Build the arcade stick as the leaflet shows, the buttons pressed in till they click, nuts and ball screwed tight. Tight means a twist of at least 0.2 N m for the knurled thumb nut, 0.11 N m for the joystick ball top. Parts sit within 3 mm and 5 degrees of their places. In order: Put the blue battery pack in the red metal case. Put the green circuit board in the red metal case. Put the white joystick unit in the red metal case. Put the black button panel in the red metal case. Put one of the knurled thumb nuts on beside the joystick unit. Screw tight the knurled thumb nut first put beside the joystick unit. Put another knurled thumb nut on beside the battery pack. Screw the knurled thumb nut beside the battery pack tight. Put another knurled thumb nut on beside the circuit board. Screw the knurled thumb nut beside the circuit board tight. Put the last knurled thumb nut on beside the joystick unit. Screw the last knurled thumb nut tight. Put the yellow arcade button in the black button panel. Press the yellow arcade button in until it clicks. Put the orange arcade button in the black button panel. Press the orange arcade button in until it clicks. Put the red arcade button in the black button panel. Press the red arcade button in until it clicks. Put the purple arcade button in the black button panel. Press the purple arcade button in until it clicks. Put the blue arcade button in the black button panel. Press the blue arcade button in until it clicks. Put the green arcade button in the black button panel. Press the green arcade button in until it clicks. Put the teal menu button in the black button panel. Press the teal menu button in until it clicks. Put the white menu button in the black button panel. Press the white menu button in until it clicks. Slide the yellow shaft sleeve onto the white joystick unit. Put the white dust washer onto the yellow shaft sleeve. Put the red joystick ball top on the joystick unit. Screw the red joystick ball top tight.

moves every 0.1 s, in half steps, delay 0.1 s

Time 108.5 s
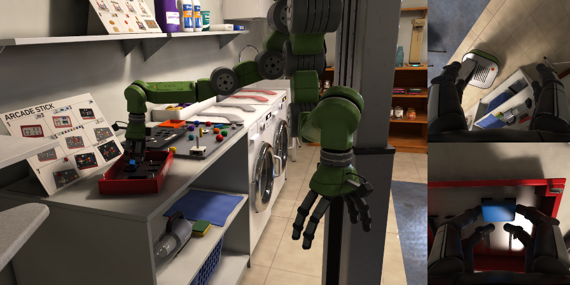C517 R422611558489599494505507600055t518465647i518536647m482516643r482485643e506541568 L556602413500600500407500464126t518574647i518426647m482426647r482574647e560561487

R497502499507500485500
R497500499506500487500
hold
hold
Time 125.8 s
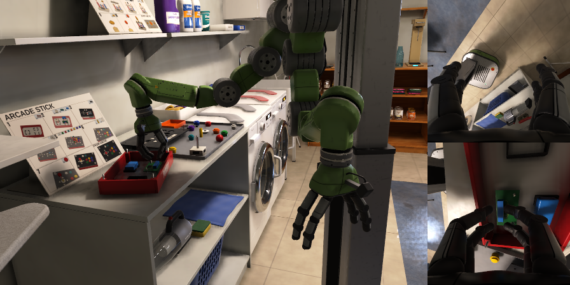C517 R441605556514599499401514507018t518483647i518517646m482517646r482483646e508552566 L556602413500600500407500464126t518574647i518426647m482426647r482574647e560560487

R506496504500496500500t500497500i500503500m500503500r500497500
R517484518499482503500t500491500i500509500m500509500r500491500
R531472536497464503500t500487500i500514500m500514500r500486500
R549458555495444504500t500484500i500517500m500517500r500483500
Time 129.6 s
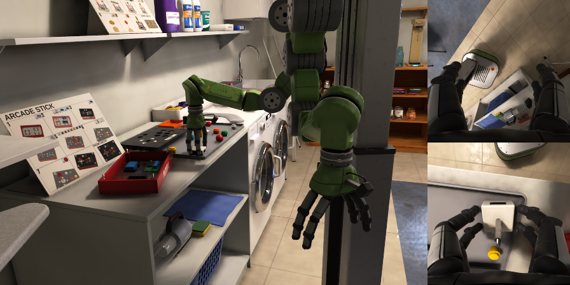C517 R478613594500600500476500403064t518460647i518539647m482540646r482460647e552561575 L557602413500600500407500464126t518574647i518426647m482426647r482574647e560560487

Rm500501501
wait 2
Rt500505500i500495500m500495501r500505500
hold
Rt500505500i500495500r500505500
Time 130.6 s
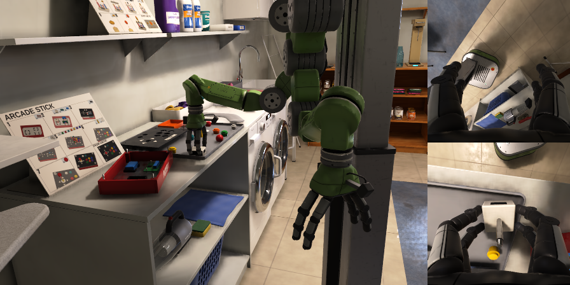C517 R478613594499600499476499403054t518466647i518536647m482538646r482466647e552561575 L557602413500600500407500464126t518574647i518426647m482426647r482574647e560560487

Rt500501500i500499500m500500501r500501500
Rt500513498i500484497m500485498r500517497
Rt500523493i500469491m500470491r500532490
Rt500527491i500462486m500462486r500538486
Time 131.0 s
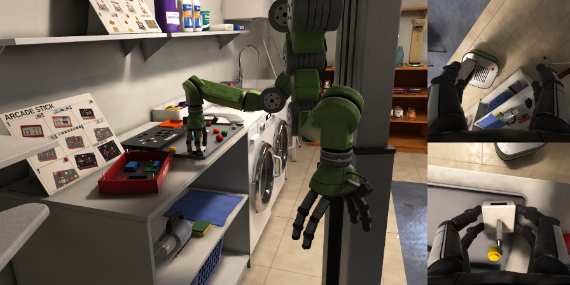C517 R478614594500600500476500403051t518468647i518534646m482534647r482468646e552562575 L556602413500600500407500464126t518574647i518426647m482426647r482574647e560560487

Rt500522493i500468490m500469490r500531489
R502486499t500518495i500473493m500475493r500526492
R501462497t500515496i500477494m500479494r500522494
R493448479500486500500t500513497i500480496m500481496r500519496
R482448447500466500500t500512497i500482496m500483496r500518496
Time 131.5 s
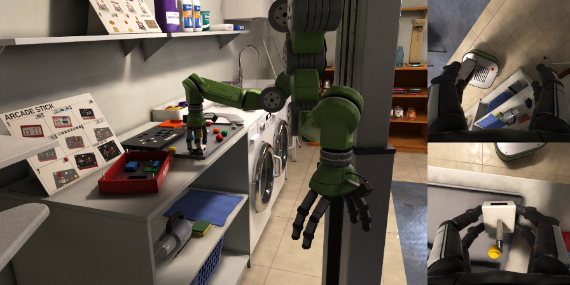C517 R478609593500600500477500403050t518468646i518534646m482534646r482468646e551559575 L556602413500600500407500464126t518574647i518426647m482426647r482574647e560560487

R472460419500446500500r500517496
R466476397500434500500t500511497i500483496m500484496
R459486389500428500500m500483496
R454490391498426501500t500512497i500482496m500482496
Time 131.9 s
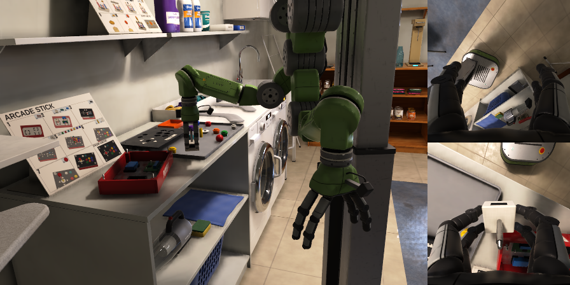C517 R472602575500600501519501402051t518468646i518534646m482534646r482468646e545556572 L556602413500600500407500464126t518574647i518426647m482426647r482574647e560560487

R445490396497424499500i500481496m500481496r500518496
R434488402498424501500t500513497i500480495r500519495
R424488410498426501500
R416490417498426501500
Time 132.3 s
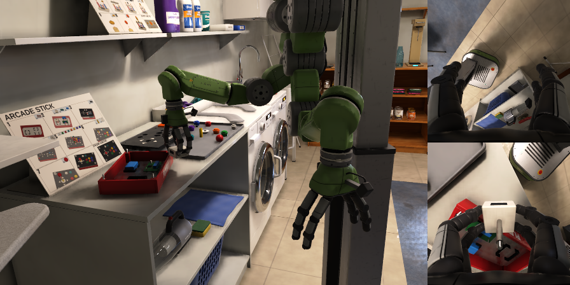C517 R459600552501600501569500428051t518468646i518534646m482534646r482468646e530551565 L556602413500600500407500464126t518574647i518426647m482426647r482574647e560560487

R411490421498426501500
R408488424499426503500
R414498428497434503500
R426520434497450503500
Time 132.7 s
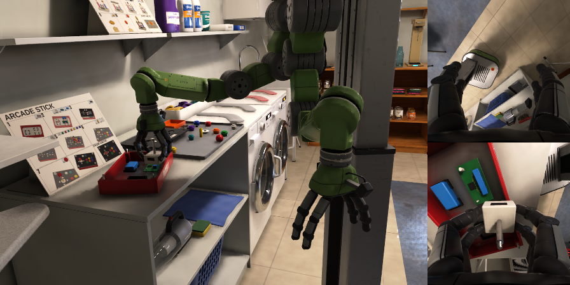C517 R439599535502600502597499475051t518468646i518534646m482534646r482468646e510540555 L556602413500600500407500464126t518574647i518426647m482426647r482574647e560560487

R449534450497468503500
R470536468
R487528486
R497512497
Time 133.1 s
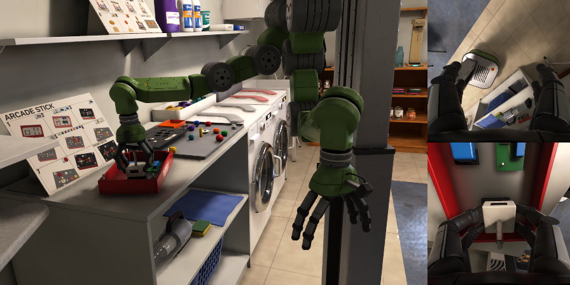C517 R429606525502600501600498495051t518468646i518534646m482534646r482468646e501536550 L556602413500600500407500464126t518574647i518426647m482426647r482574647e560560487

hold
hold
hold
hold
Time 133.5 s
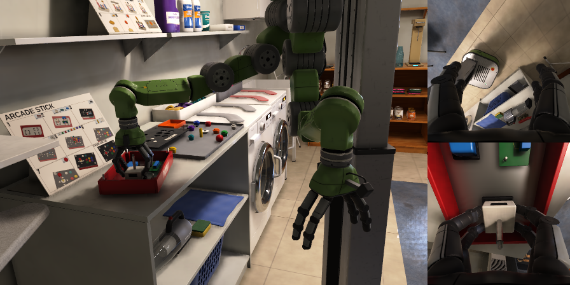C517 R429607525501600500600499494051t518468646i518534646m482534646r482468646e501536550 L556602413500600500407500464126t518574647i518426647m482426647r482574647e560560487

hold
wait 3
R501498502496500506500
R499500503493500511500
R501504504491500511500
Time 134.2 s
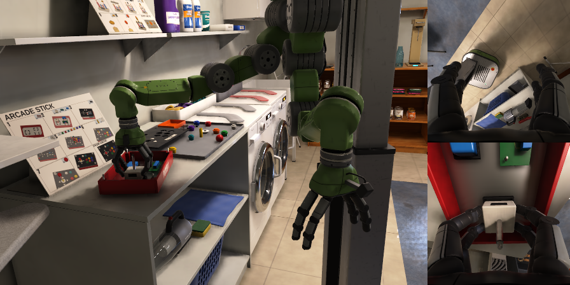C517 R429607524497600498600503494051t518468646i518534646m482534646r482468646e503539551 L556602413500600500407500464126t518574647i518426647m482426647r482574647e560560487

R501506504491500510500
R503504503492500507500
R503502503496500506500
R506502504
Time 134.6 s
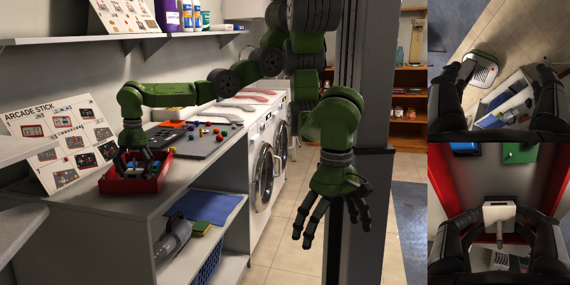C517 R429609525491599492599508494051t518468646i518534646m482534646r482468646e507543554 L556602413500600500407500464126t518574647i518426647m482426647r482574647e560560487

R506500504
R506498506
R506498504
R503500503503500497500
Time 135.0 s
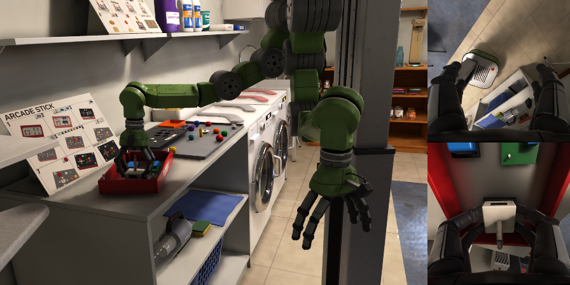C517 R429609525491599492599509494051t518468646i518534646m482534646r482468646e509544554 L556602413500600500407500464126t518574647i518426647m482426647r482574647e560560487

R500502500506500492500
R497502499507500491500
R497502499507500491500
hold
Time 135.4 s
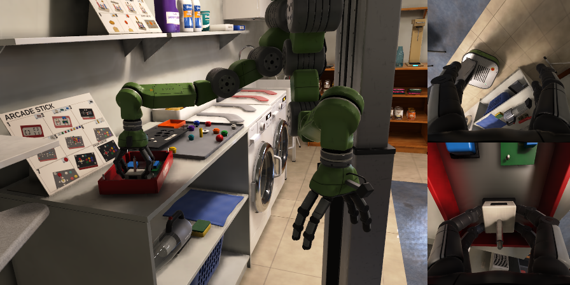C517 R429610525496600497600504494051t518468646i518534646m482534646r482468646e503540552 L556602413500600500407500464126t518574647i518426647m482426647r482574647e560560487

R503496501502500499500
Ri500481496
hold
R503498501
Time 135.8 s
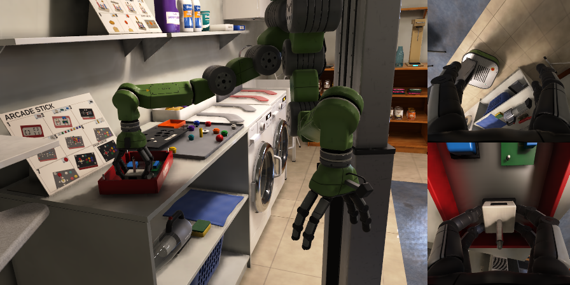C517 R429610525498600498600502494051t518468646i518534646m482534646r482468646e503539551 L556602413500600500407500464126t518574647i518426647m482426647r482574647e560560487

R502502499501500497500
R500504500502502495500
R500504500503502497500
R502504499
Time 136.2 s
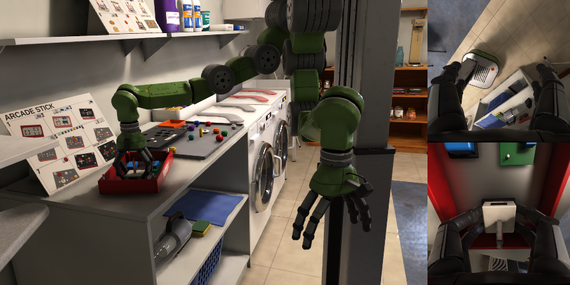C517 R429611525500600499600500493051t518468646i518534646m482534646r482468646e501537550 L556602413500600500407500464126t518574647i518426647m482426647r482574647e560560487

R503504501
R503502501
R503500501
hold
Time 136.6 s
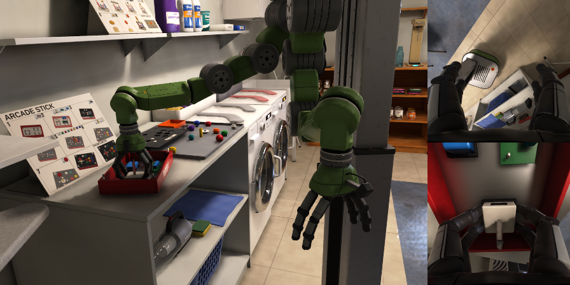C517 R429612525500600500600500493051t518468646i518534646m482534646r482468646e501537550 L556602413500600500407500464126t518574647i518426647m482426647r482574647e560560487

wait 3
R503500501t500506499i500490498m500490498r500510498
Rt500501500i500499500m500499500r500501500
Rt500499500i500501500m500501500r500499500
Rt500499500i500501500m500501500r500499500
Rt500498500i500502500m500502500r500498500
Rt500497500i500503500m500503500r500498500
Rt500494500i500506500m500506500r500493500
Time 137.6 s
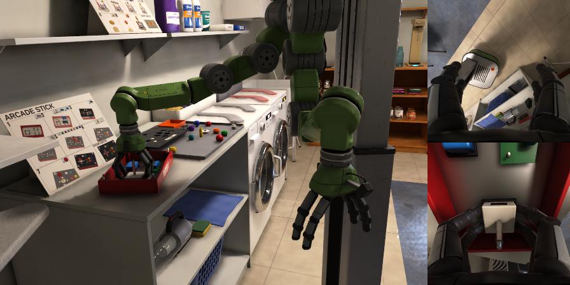C517 R429612525500600500600500493057t518464647i518537646m482537646r482465647e501537550 L556602413500600500407500464126t518574647i518426647m482426647r482574647e560560487

Ri500504500m500504500r500494500
Rr500496500
hold
R503488501
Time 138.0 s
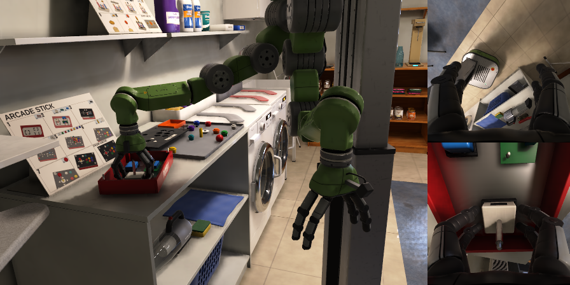C517 R429612525500600500600500493066t518460647i518541646m482541646r482459647e501537550 L556602413500600500407500464126t518574647i518426647m482426647r482574647e560560487

R503474501
R503464501
R503466503
R503474503
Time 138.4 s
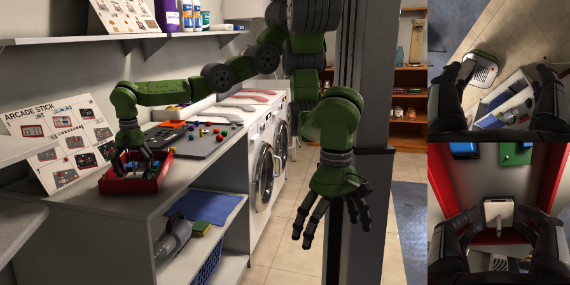C517 R429606525499600500600501493066t518459647i518541646m482541646r482459647e502537550 L556602413500600500407500464126t518574647i518426647m482426647r482574647e560560487

hold
R501496502
hold
hold
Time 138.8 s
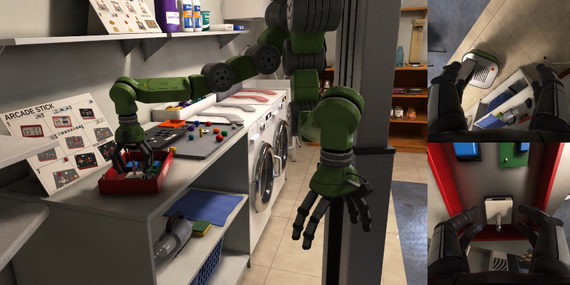C517 R429605525500600500600500493066t518459647i518541646m482541646r482459647e502536550 L556602413500600500407500464126t518574647i518426647m482426647r482574647e560560487

R512496523500502500500t500494500i500505500m500505500r500494500
R524492551500506500500t500489500i500511500m500511500r500489500
R536490579500510500500t500485500i500515500m500515500r500484500e540524543 Le500502500
R544488597500512500500t500483500i500517500m500517500r500483500
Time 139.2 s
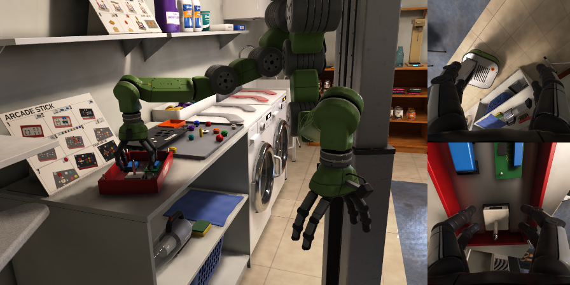C517 R433603534499600500599501489087t518449647i518551647m482551647r482449647e507540556 L556602413500600500407500464126t518574647i518426647m482426647r482574647e560560487

R548486608499514498500t500483500i500518500m500518500r500482500
R549488612499516498500t500485501i500518500m500518500r500483500
R549486612501516497500t500492501
R549488612501514497500t500493500
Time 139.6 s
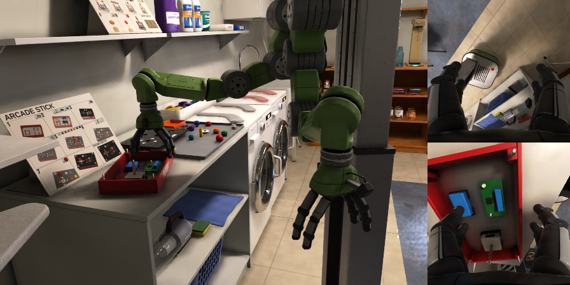C517 R443600558499600499598500478126t518429648i518573647m482573647r482427647e520546567 L556602413500600500407500464126t518574647i518426647m482426647r482574647e560560487

R549486612501514497500t500496499r500499500
R551486611501516497500t500499499
R551486611501516497500
R550488614502514499500
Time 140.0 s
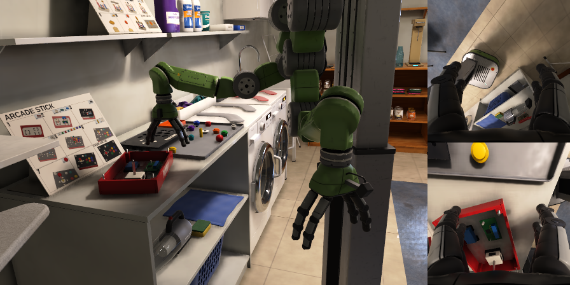C517 R454597581500600499595500467126t518426647i518574647m482574647r482426647e530547575 L556602413500600500407500464126t518574647i518426647m482426647r482574647e560560487

R550486614502514499500
R549486612501516497500
R547488606501514497500
R544490595501512497500
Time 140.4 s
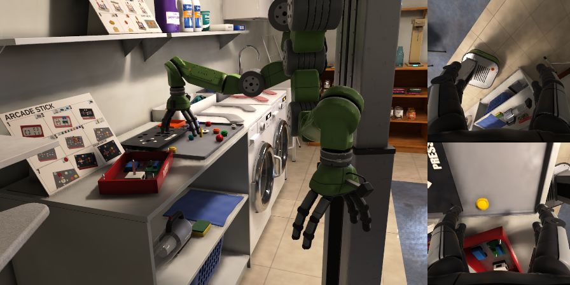C517 R465595608500600499590500457126t518426647i518574647m482574647r482426647e535546581 L556602413500600500407500464126t518574647i518426647m482426647r482574647e560560487

R534490575502510499500
R524492551502508499500
R513496525
R505498507
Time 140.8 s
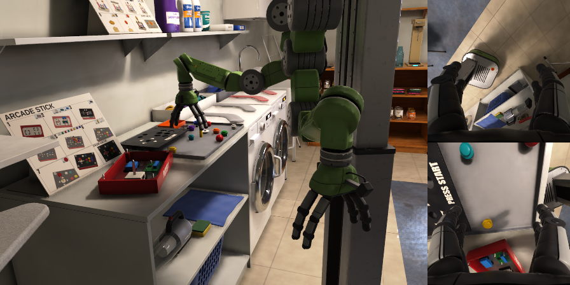C517 R469593617500600499588500452126t518426647i518574647m482574647r482426647e537545584 L556602413500600500407500464126t518574647i518426647m482426647r482574647e560560487

hold
hold
hold
B501499501
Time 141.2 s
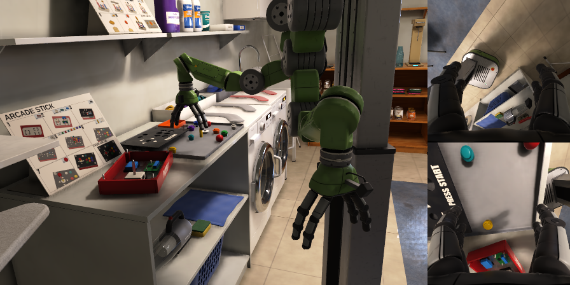C517 R469593617500600500588500453126t518426647i518574647m482574647r482426647e537545584 L556602413500600500407500464126t518574647i518426647m482426647r482574647e560560487

B505493509
B513482522
R498502505 B521469537
B528460548
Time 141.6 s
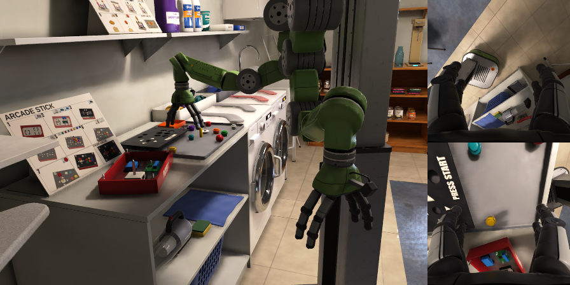C517 R459592616500600500591501458126t518426647i518574647m482574647r482426647e528545589 L560603418500600501409500459126t518574647i518426647m482426647r482574647e558560493

B532456553
B532456553
B528461548
B521470537
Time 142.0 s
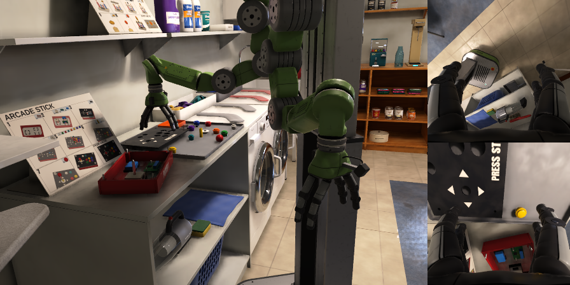C517 R431594617501600499596499473126t518426647i518574647m482574647r482426647e505545599 L560601437500600499417500445126t518574647i518426647m482426647r482574647e549560508

B513482522
hold
hold
hold
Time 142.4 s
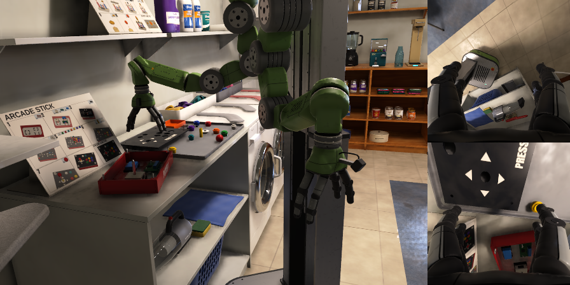C517 R425593614501600500597499476126t518426647i518574647m482574647r482426647e500545600 L562602439500600500419500442126t518574647i518426647m482426647r482574647e546560511

hold
R496504506
hold
hold
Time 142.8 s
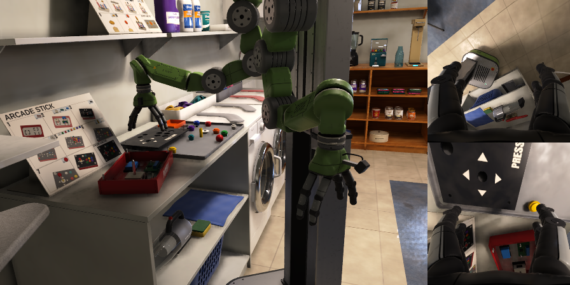C517 R425593615500600500597500476126t518426647i518574647m482574647r482426647e499545600 L562602439500600500419500442126t518574647i518426647m482426647r482574647e547560512

hold
hold
R509498520500502500500
R513504549500506500500
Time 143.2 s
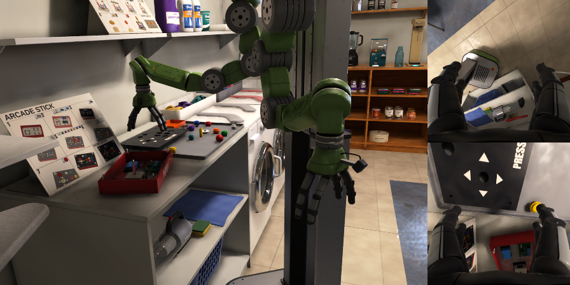C517 R425593616501600500597499476126t518426647i518574647m482574647r482426647e499545601 L562602439500600500419500442126t518574647i518426647m482426647r482574647e547560512

R516508577500510500500
R518510595501512502500
R518510600501514502500
R519508593503512501500
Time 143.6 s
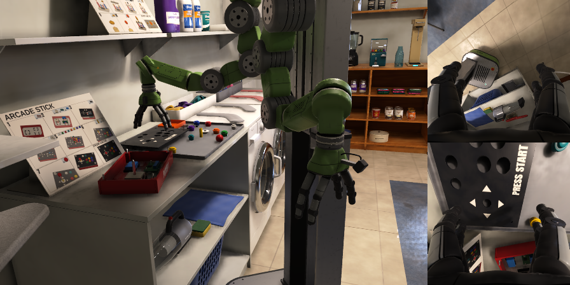C517 R429596635500600499595500467126t518426647i518574647m482574647r482426647e499546606 L561602439500600500419500442126t518574647i518426647m482426647r482574647e547560512

R517504573503510501500
R513504549502506499500
R506500523
R503498508
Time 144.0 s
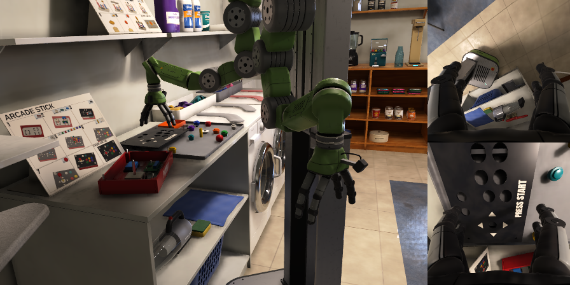C517 R431597647500600500593500463126t518426647i518574647m482574647r482426647e498546610 L562602439500600500419500442126t518574647i518426647m482426647r482574647e547560512

hold
hold
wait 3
R501498497500502500500
hold
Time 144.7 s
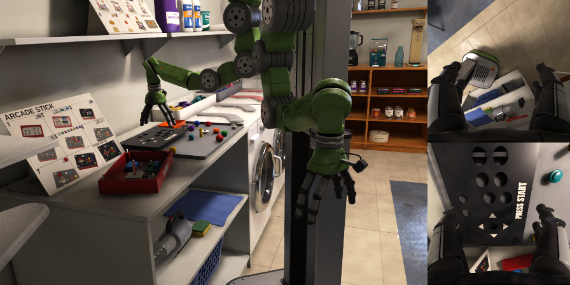C517 R431597647500600500593500463126t518426647i518574647m482574647r482426647e498546610 L561602439500600500419500442126t518574647i518426647m482426647r482574647e547560512

hold
hold
Rt500498499i500501499m500501499r500498499
Rt500491495i500509495m500509495r500491495
Rt500482488i500519489m500519489r500481489
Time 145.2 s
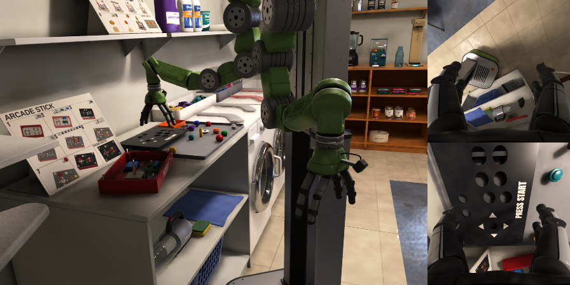C517 R431597647500600500593500462126t518423645i518576645m482576645r482423645e498546610 L561602439500600500419500442126t518574647i518426647m482426647r482574647e547560512

Rt500478484i500524485m500524485r500476485
Rt500482486i500520486m500520486r500480486
Ri500511491m500511491
hold
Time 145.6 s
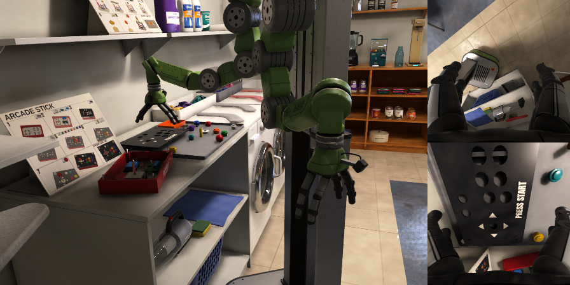C517 R431597647500600500593500462126t518399628i518601630m482601630r482399630e498546610 L561602439500600500419500442126t518574647i518426647m482426647r482574647e547560512

hold
hold
R502512499t500506504i500494503m500494503r500507504
R502526499t500511509r500512508
R502532499i500494503m500494503r500506503
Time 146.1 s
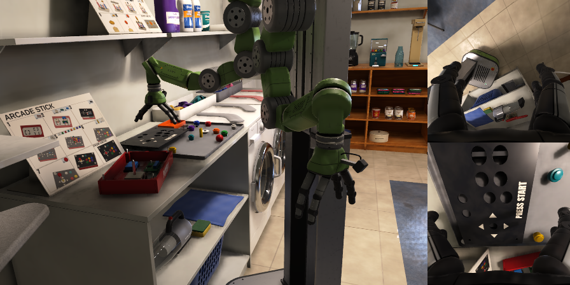C517 R431599647500600500593500462126t518402630i518596632m482596632r482402631e498547610 L562602439500600500419500442126t518574647i518426647m482426647r482574647e547560512

R503532501t500505504i500496503m500496503r500505503
R503532501t500502501i500495503m500495503r500503502
R503532501t500506503i500489506m500489506r500509505
R503534501t500501500i500498501m500498501r500501500
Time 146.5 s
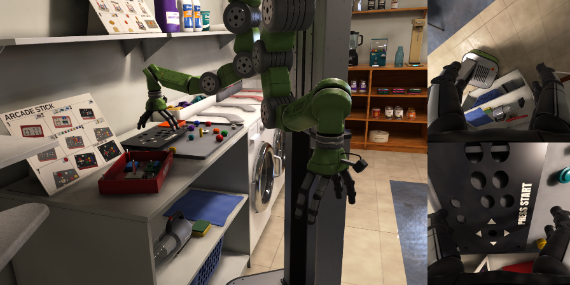C517 R431606647500600500593500462126t518410636i518590636m482590636r482409636e498550610 L561602439500600500419500442126t518574647i518426647m482426647r482574647e547560512

R502536499t500498500i500503499m500503499r500499500
R502534499501498502500t500497499
R502530499
R502518499
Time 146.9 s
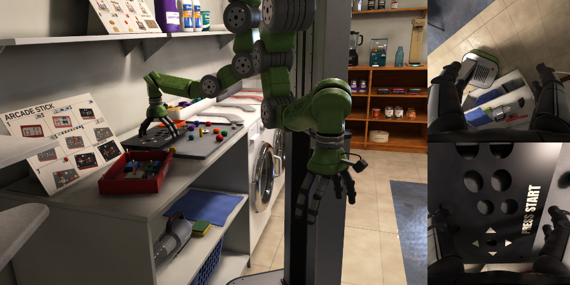C517 R431614647500600500593500463126t518410636i518590636m482590636r482409636e499552610 L561602439500600500419500442126t518574647i518426647m482426647r482574647e547560512

hold
hold
hold
hold
Rt500507505i500492505m500492505r500508505
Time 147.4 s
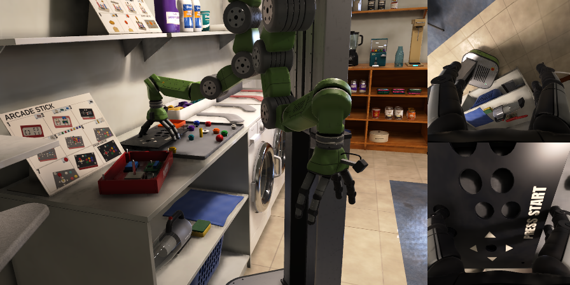C517 R431616647500600500593500463126t518410636i518591636m482591636r482409636e499553610 L561602439500600500419500442126t518574647i518426647m482426647r482574647e547560512

Rt500512508i500487508m500487508
Rt500506504i500493504m500493504r500507504
Rt500504502i500492504m500492504r500508504
Rt500516506i500474509m500474509r500526509
